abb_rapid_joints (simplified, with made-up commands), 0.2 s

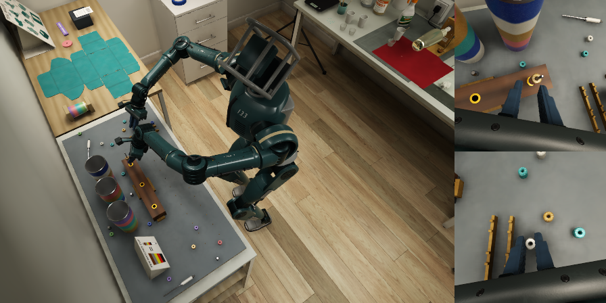R joints 82 58 -99 89 -95 44 2, 575 -297 45, 43 25 -87, 50 -87 0, 16. L joints 97 4 -105 72 -104 61 61, 597 -55 133, 48 -13 -87, -24 -97 1, 26. Torso joints 360. Base. Camera 408 753 1287, -17 -51 -84, -95 32 -1
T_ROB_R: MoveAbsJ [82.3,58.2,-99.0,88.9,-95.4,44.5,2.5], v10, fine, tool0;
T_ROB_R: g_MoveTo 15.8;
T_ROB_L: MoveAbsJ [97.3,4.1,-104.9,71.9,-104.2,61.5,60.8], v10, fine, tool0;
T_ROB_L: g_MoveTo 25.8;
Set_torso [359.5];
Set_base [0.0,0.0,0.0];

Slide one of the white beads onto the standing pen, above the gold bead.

T_ROB_R: MoveAbsJ [86.9,55.3,-99.9,90.6,-94.1,47.9,4.4], v300, fine, tool0;
T_ROB_R: g_MoveTo 0.3;
T_ROB_L: MoveAbsJ [100.4,12.9,-105.7,85.1,-105.3,65.3,70.7], v300, fine, tool0;
